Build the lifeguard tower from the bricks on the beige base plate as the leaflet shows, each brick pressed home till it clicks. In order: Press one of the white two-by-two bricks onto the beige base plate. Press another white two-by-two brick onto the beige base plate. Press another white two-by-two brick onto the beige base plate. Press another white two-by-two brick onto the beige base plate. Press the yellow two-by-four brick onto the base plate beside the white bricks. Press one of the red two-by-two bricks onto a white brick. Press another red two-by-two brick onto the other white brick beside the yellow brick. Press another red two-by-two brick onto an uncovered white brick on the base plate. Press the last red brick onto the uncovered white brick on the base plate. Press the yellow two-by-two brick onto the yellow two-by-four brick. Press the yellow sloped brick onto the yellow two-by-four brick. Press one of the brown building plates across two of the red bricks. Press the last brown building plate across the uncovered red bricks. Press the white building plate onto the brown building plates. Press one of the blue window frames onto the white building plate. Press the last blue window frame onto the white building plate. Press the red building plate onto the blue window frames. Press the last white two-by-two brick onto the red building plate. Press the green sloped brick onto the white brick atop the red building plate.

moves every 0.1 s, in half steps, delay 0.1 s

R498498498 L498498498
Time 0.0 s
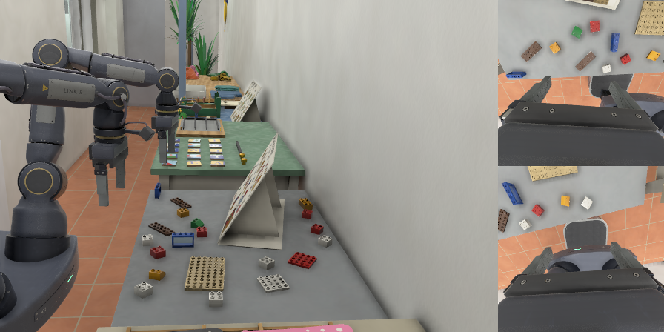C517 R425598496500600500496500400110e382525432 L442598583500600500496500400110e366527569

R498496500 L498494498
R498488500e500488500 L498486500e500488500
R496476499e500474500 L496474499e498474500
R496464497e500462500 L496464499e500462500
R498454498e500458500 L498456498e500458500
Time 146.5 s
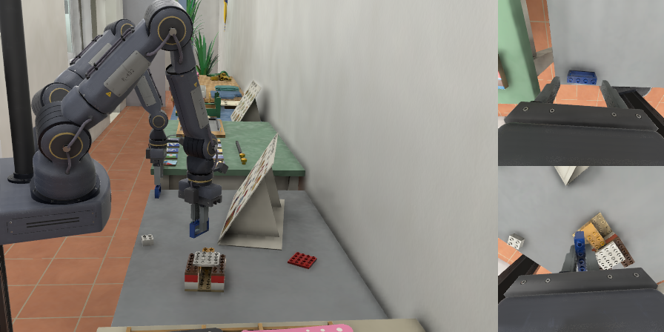C517 R473632527500600500585500448015e456501501 L421642655500600500506500400077e392511648

R530500451500460500500
R528502450500462498500
R527504452500462498500
R525506456498464500500
R521508463498470500500
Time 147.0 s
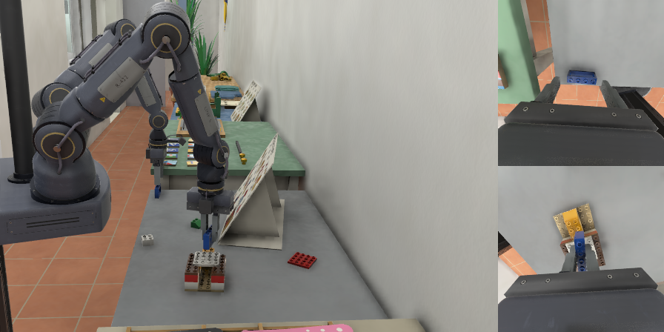C517 R481633514500600500598500482015e458504486 L421642655500600500506500400077e392511648

R515510476500478500500
R507510485500486500500
R502506492
R500502498500496498500
hold
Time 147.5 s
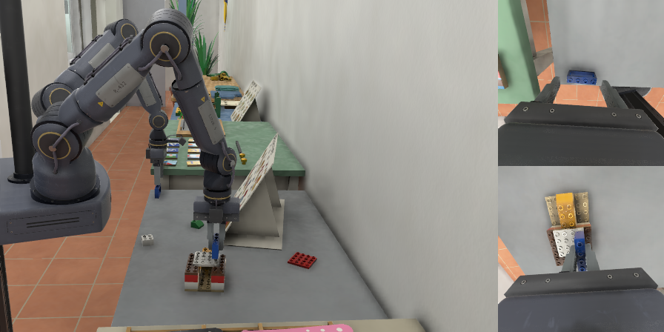C517 R485636508500600500600500500015e459508481 L421642655500600500506500400077e392511647

R498500500500500500500
hold
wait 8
R498504500
R498510500 L498500500
R500512500 L494508497
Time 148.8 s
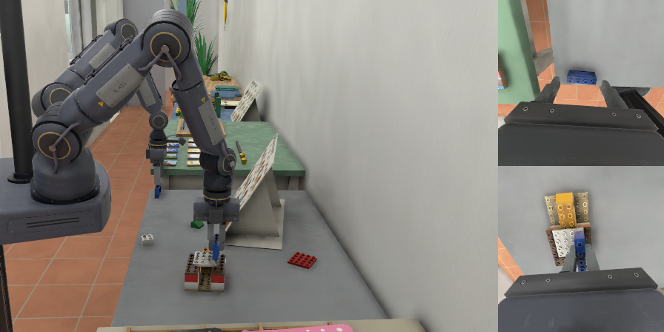C517 R485636508500600500600500501015e460508482 L421642655500600500506500400077e392511647

R500510500 L491516496
R498510500 L493526497
R498510500 L496534497
R498512498500500500500 L498536500
R498516498 L500534500
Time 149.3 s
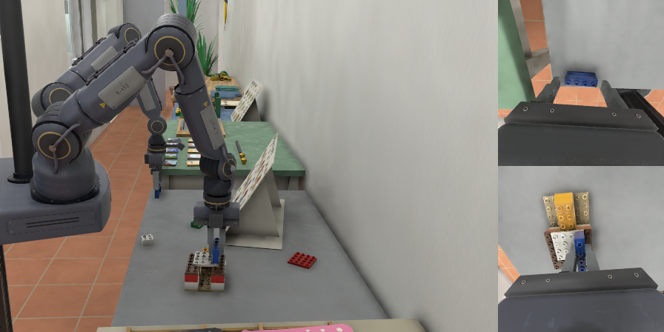C517 R485639508500600500600500501015e461510483 L420648654500600500506500400077e395515649

R498514498 L498524498
R498514498 L498514498
R498508498 L500506498
R498504498
R498502498
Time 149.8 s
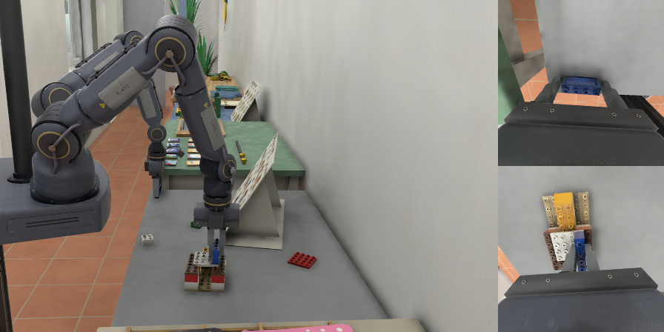C517 R485640508500600500600500501015e462510483 L420654654500600500506500400077e399520650

hold
L498498500
hold
R498502500500500500515 L498498500500500500460
L498498500500500500460
L498498500500500500460
L500500498500500500460
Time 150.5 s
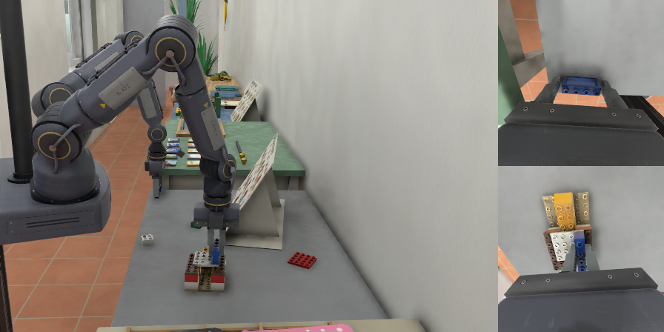C517 R485640508500600500600500501015e462510483 L420654654500600500506500400075e399520650

L500500498500500500460
L498500500500500498490
R498496500 L498496500500500498490
R498480500 L499484496500500500490
R500460498 L503472486
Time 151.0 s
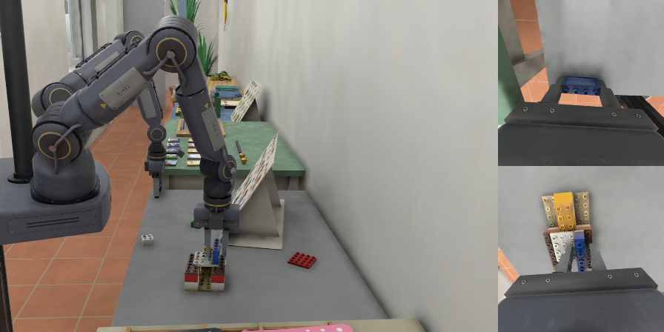C517 R485640508500600500600500501030e462510483 L420654654500600500506500400063e398520650

R507442495500506500500 L512470460
R520434494500512500540 L521474435
R552444485500524500540 L531476414
R579462481500534500540 L532478406500502500500
R592474479502538500540 L535480405e539480434
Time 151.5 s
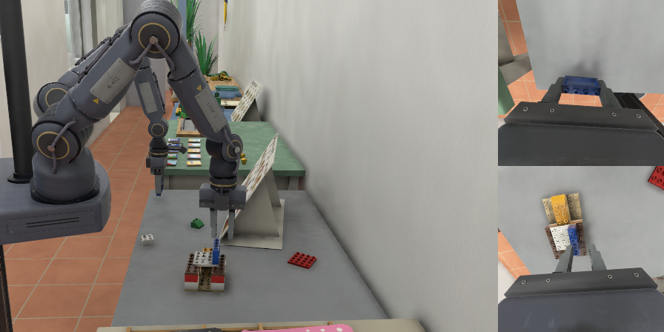C517 R491626507501600500600499491035e454503478 L425647642500600500506500400063e403513640

R594478477500538500529 L533480402
R585484480500534500500 L533480404
R574490484500530500500 L533482402
R556498486500524498500 L533482402498502500500
R534502490498516498500 L533482402
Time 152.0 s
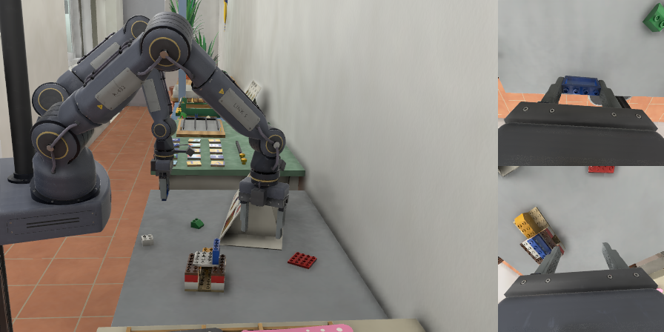C517 R514621501499600500592501460079e460510478 L434642616500600500505500400063e413508619

R515502495 L533482404
R504500501500502500500 L532484406500502500500
L532484406
L533484404
L533484404
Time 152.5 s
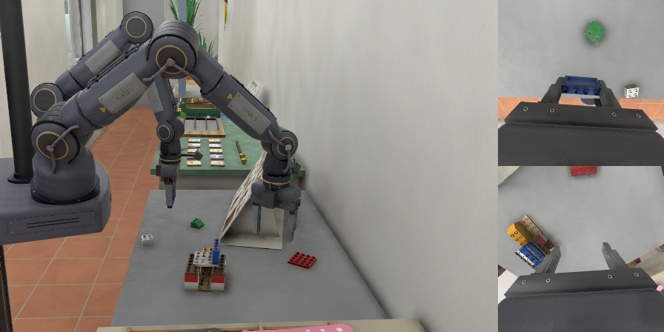C517 R519622500500600500588500453079e463513479 L444637589500600500503500400063e417506600

L533482402
L532482406
L533484404
L533484404498502500500
L533484404
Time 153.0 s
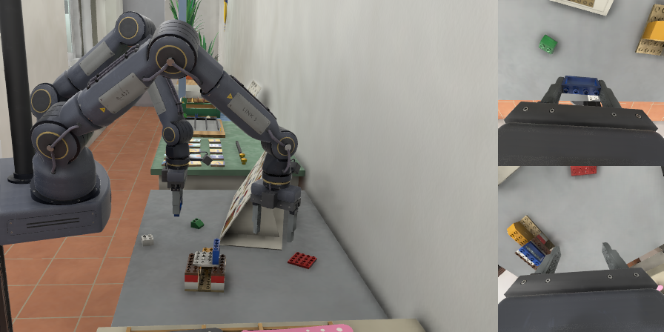C517 R519622500500600500588500453079e463513479 L453633563500600500503500400063e419507584

L533484404
L532486406e509526451
L533486404500502498500e509530451
L533486404
L532486406
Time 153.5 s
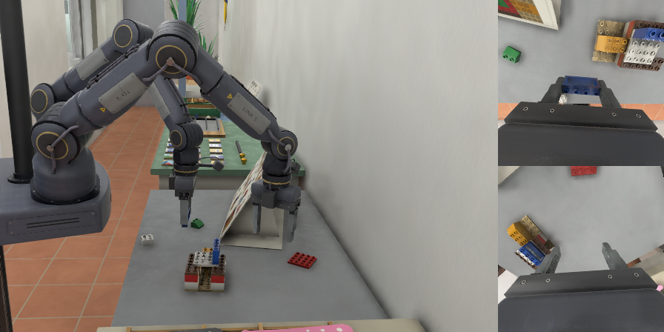C517 R519622500500600500588500453079e463513479 L462629537500600500502500400063e421513570

L533488404
L529490412
L525494425
L518498448498502500500
L510502469
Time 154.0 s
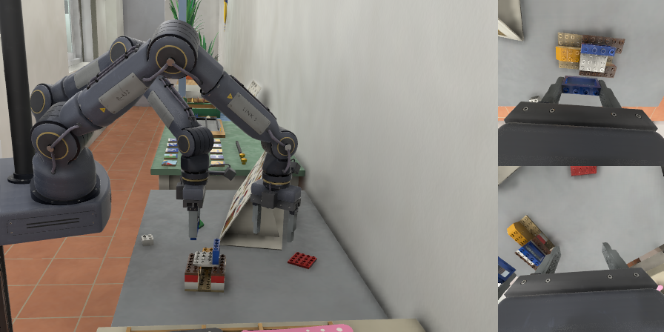C517 R519622500500600500588500453079e463513479 L471627513500600500502500400063e422524556

L505502485
L502502490
L499500496
hold
hold
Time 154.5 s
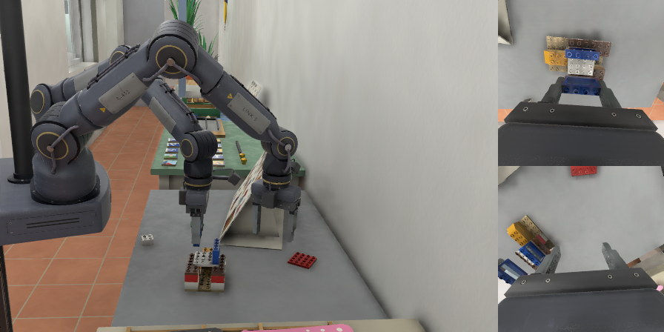C517 R519622500500600500588500453079e463513479 L473628508500600500501500400063e423528553

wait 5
R496498501
R495496503 L497498504
hold
hold
hold
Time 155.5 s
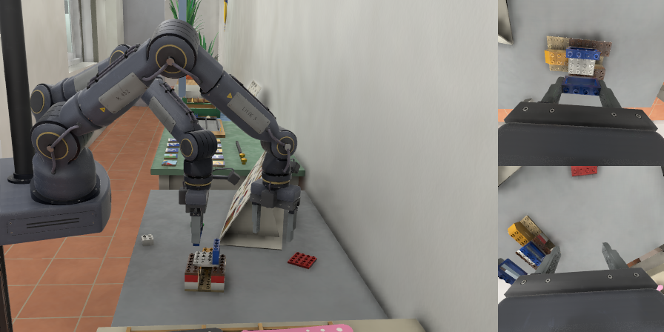C517 R519622500500600500588500453079e462512479 L473627508500600500501500400063e423528553

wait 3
R498498502 L496510499
L496522499
L498530502
L498532502
L498532502
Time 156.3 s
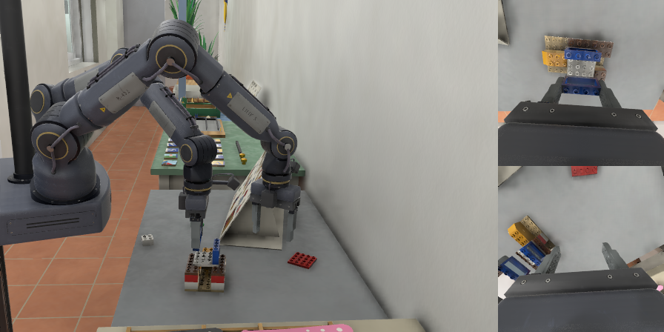C517 R519622500500600500588500453079e463512479 L473632508500600500501500400063e424530552

L498528502
L498522502
L498512500
L498508502
L498510502
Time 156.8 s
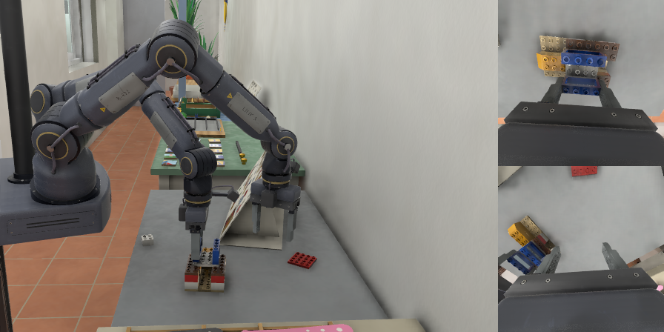C517 R519622500500600500588500453079e463512479 L473639508500600500501500400063e425535551

L498514502
L498518502
L498516502
hold
L498510502
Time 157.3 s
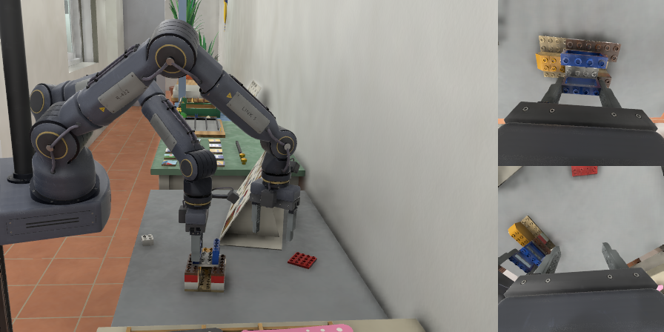C517 R519622500500600500588500453079e463513479 L473640508500600500501500400063e425536551

L498504502
hold
hold
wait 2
L498504502500500498515
hold
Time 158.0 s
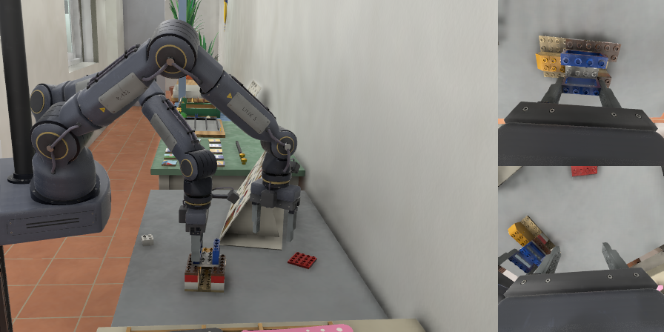C517 R519622500500600500588500453079e463513479 L473640508500600500501500400063e425536551

L498504502500500500500
hold
hold
hold
R497498504 L496494501
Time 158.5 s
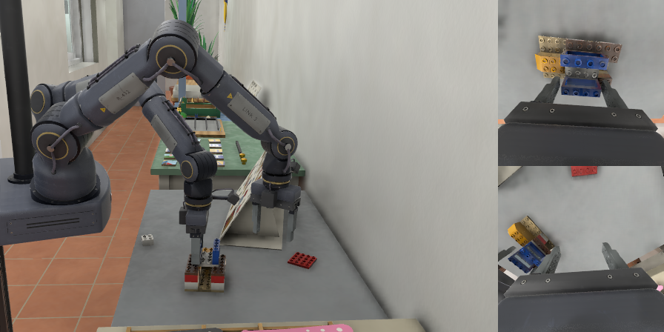C517 R519622500500600500588500453079e463512479 L473640508500600500501500400078e425536551

R504502511 L496480501
R510506520 L498464502
R519510530 L495448505500504500500
R525514539 L488444510500508500468
R531518549 L475464526500520500500
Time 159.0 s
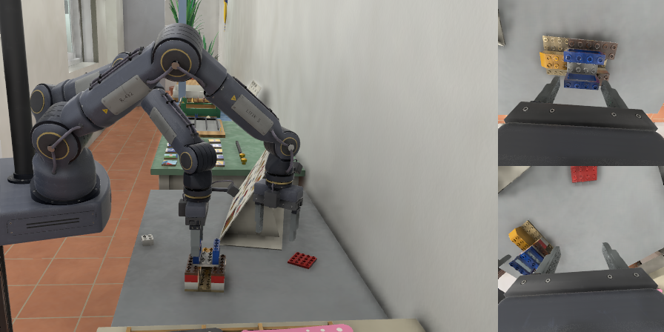C517 R521623503500600500588500453079e465515482 L473635508500600500501500400078e424531552

R535520552 L461492541500530500500
R537520554 L456508551500534500500
R535520553 L456512549500536500500
R535522552 L456512547500536500500
R533526551 L456512547502534500500
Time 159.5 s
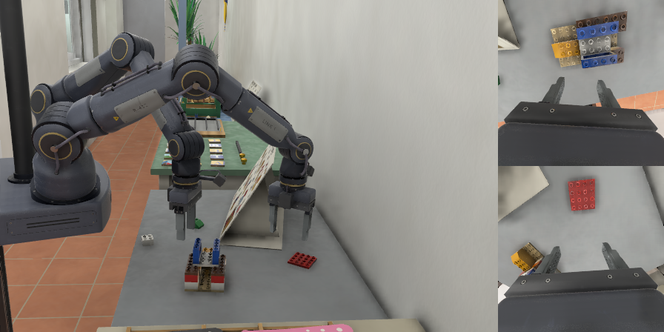C517 R532629518499600500588500453079e473525491 L464631519500600500473500404053e422520560

R531530549 L456514547502534500500
R531534549 L454516548500536500500
R529540542 L456516547500534500500
R525546539 L456516549500534500500
R517548528 L456516547500534500500
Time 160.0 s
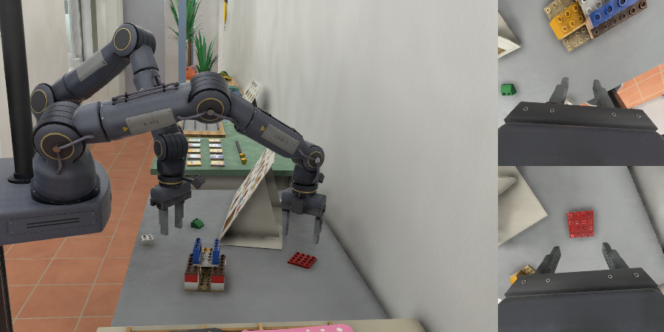C517 R541638531499600500588501453079e479541503 L452635531500600500443500418046e421514568

R510546520 L456516549500536500500
R504532509 L458516547500536500500
R501520504 L456518547502536500500
R500512500 L454520546502536500500
R498506500 L457520545500534500500
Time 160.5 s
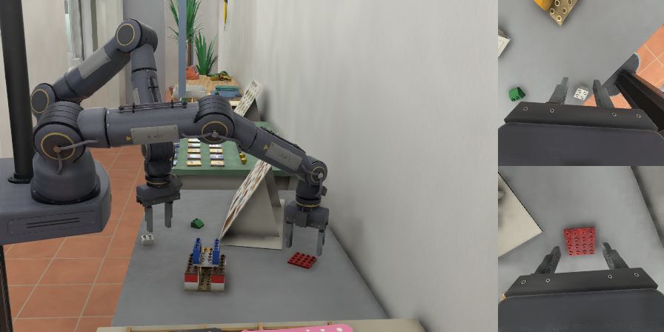C517 R544649535499600500588500453079e480553508 L441640544500600500419500441046e421512574

L463520542500530500500
R498498502 L469520535500526500500
L477518524500520500500
L485516515500514500500
L491510506500508500500
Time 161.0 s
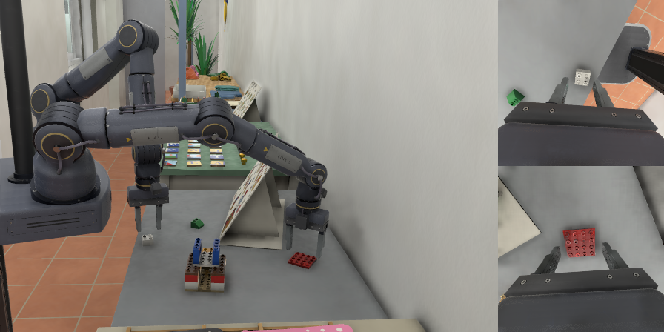C517 R544650535500600500588500453079e481554508 L433646553500600500407500464046e422512575

hold
L498498502
hold
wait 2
R496508501
R493520503
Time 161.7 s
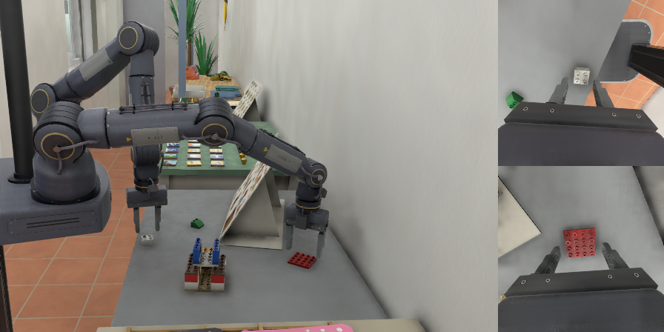C517 R544650535500600500588500453079e481554508 L432647554500600500405500468046e422513575

R496526501500502500500
R498522502
R496516501
R498508500
hold
